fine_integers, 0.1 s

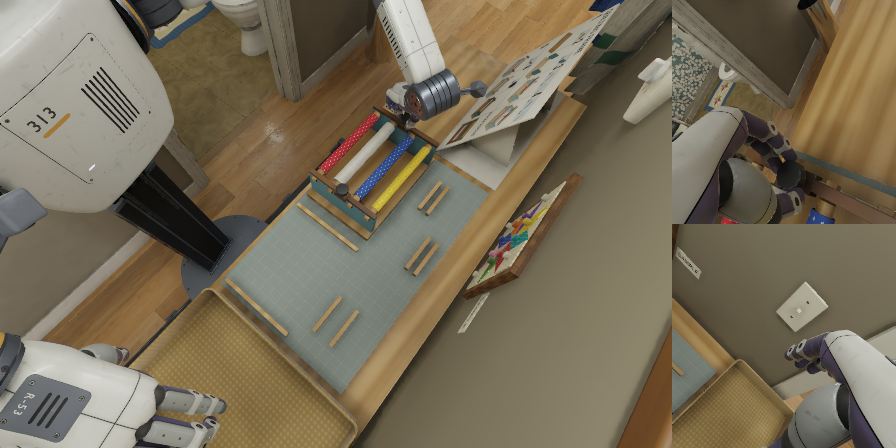R 445 -231 436, 0 0 -100, 100 0 0, 96, tips 15 -12 123, 21 106 124, 4 106 125, -13 107 122, -28 104 102. L 499 425 139, -1 0 -100, 60 -80 0, 22, tips 16 -29 124, 24 -68 126, 6 -65 125, -10 -40 64, -21 -39 58. Base. Camera 593 -128 802, -18 32 -93, 90 44 -2
44499,-23100,43644,-22205,-22215,-11,9600,1497,-1204,12307,2110,10565,12424,396,10633,12532,-1253,10668,12163,-2810,10437,10222,49880,42512,13871,-29777,-9966,78,2222,1556,-2930,12406,2389,-6786,12566,583,-6518,12502,-985,-4028,6437,-2144,-3920,5785,0,0,0

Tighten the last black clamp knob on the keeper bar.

44496,-23050,43636,-22209,-22214,-2,9600,1492,-1200,12307,2112,10562,12425,393,10631,12533,-1256,10666,12164,-2812,10436,10223,49973,42545,13771,-31415,-1923,53,722,1656,-4430,11906,2289,-5686,12266,583,-5618,12202,-985,-4028,6137,-2044,-4020,5485,-4,-14,-2
